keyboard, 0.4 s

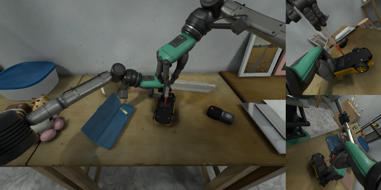R 80 238 329, -2 100 0, -91 -2 -41, 3, tips 14 38 124, 24 55 125, 6 57 125, -10 43 56, -22 42 51. L 85 366 386, 47 88 3, -88 47 -2, 0, tips 21 -44 80, 17 -50 125, 6 -44 74, -10 -40 66, -22 -38 60. Base. Head 5 25. Camera 417, -2 67 75, 100 2 0

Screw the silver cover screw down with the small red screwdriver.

R> d1 f1 s4 x3
